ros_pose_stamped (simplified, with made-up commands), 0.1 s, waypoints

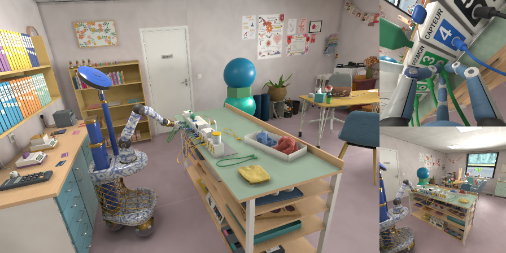R 671 152 907, 92 5 -38, -38 -8 -92, 9, tips 0 -11 145, 11 6 145, -12 7 145. Base. Camera 298 -1755 1660, 19 91 -36, 97 -24 -8
pose: {position: {x: 0.6709, y: 0.1519, z: 0.9072}, orientation: {x: -0.620, y: 0.554, z: -0.396, w: 0.391}}
gripper: {position: 0.0093}
thumb: {thumb_x: 0.0000, thumb_y: -0.0115, thumb_z: 0.1445}
index: {index_x: 0.0115, index_y: 0.0062, index_z: 0.1449}
middle: {middle_x: -0.0117, middle_y: 0.0066, middle_z: 0.1452}
base: {forward: 0.0000, left: 0.0000, turn_left: 0.000}

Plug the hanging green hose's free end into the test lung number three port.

pose: {position: {x: 0.6804, y: 0.1511, z: 0.9070}, orientation: {x: -0.542, y: 0.619, z: -0.279, w: 0.495}}
gripper: {position: 0.0187}
thumb: {thumb_x: 0.0000, thumb_y: 0.0110, thumb_z: 0.1299}
index: {index_x: -0.0187, index_y: -0.0104, index_z: 0.1209}
middle: {middle_x: 0.0193, middle_y: -0.0097, middle_z: 0.1203}
base: {forward: 0.0002, left: -0.0007, turn_left: 0.000}
